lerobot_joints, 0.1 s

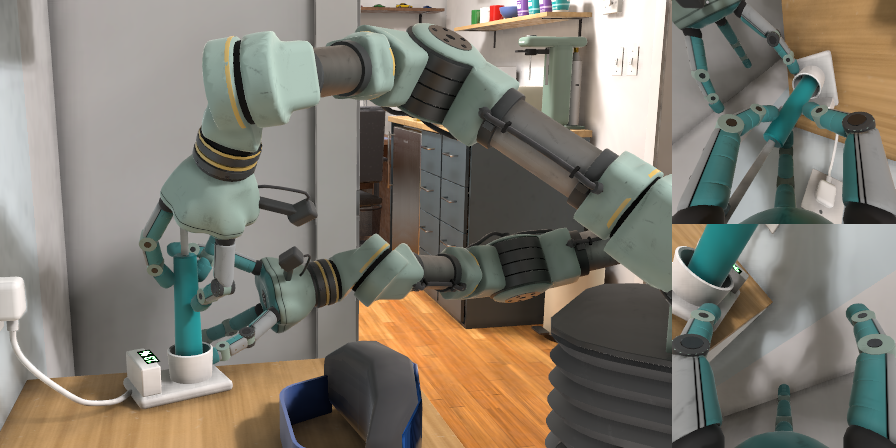R joints 70 -22 -71 59 22 -33 127, 587 399 44, 58 80 -15, 80 -52 30, 142, tips 0 -82 146, 71 41 147, -71 41 147. L joints 122 -1 95 92 51 115 36, 512 480 123, 51 -15 -85, -81 25 -53, 30, tips 0 32 147, 17 -6 147, -17 -6 147. Torso joints 136. Camera -40 1020 330, 55 -81 -20, -83 -56 0
{"right_j1.pos": 70.5, "right_j2.pos": -22.4, "right_j3.pos": -71.4, "right_j4.pos": 58.7, "right_j5.pos": 21.9, "right_j6.pos": -33.1, "right_j7.pos": 127.4, "right_grip.pos": 100, "right_thumb_x.pos": 0.0, "right_thumb_y.pos": -82.4, "right_thumb_z.pos": 146.2, "right_index_x.pos": 70.8, "right_index_y.pos": 40.8, "right_index_z.pos": 146.7, "right_middle_x.pos": -70.7, "right_middle_y.pos": 40.8, "right_middle_z.pos": 146.7, "left_j1.pos": 122.0, "left_j2.pos": -1.4, "left_j3.pos": 95.1, "left_j4.pos": 92.3, "left_j5.pos": 51.4, "left_j6.pos": 114.8, "left_j7.pos": 36.3, "left_grip.pos": 21, "left_thumb_x.pos": 0.0, "left_thumb_y.pos": 32.3, "left_thumb_z.pos": 146.7, "left_index_x.pos": 16.8, "left_index_y.pos": -5.8, "left_index_z.pos": 146.7, "left_middle_x.pos": -17.3, "left_middle_y.pos": -6.4, "left_middle_z.pos": 147.2, "t1.pos": 136.3}

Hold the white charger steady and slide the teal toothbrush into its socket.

{"right_j1.pos": 70.5, "right_j2.pos": -22.3, "right_j3.pos": -71.6, "right_j4.pos": 58.5, "right_j5.pos": 21.9, "right_j6.pos": -33.3, "right_j7.pos": 127.2, "right_grip.pos": 100, "right_thumb_x.pos": 0.0, "right_thumb_y.pos": -82.5, "right_thumb_z.pos": 146.1, "right_index_x.pos": 70.7, "right_index_y.pos": 40.8, "right_index_z.pos": 146.8, "right_middle_x.pos": -70.7, "right_middle_y.pos": 40.8, "right_middle_z.pos": 146.8, "left_j1.pos": 122.0, "left_j2.pos": -1.3, "left_j3.pos": 95.1, "left_j4.pos": 92.4, "left_j5.pos": 51.1, "left_j6.pos": 114.7, "left_j7.pos": 36.2, "left_grip.pos": 23, "left_thumb_x.pos": 0.0, "left_thumb_y.pos": 34.9, "left_thumb_z.pos": 146.7, "left_index_x.pos": 18.3, "left_index_y.pos": -6.8, "left_index_z.pos": 146.7, "left_middle_x.pos": -18.8, "left_middle_y.pos": -7.4, "left_middle_z.pos": 147.2, "t1.pos": 136.2}
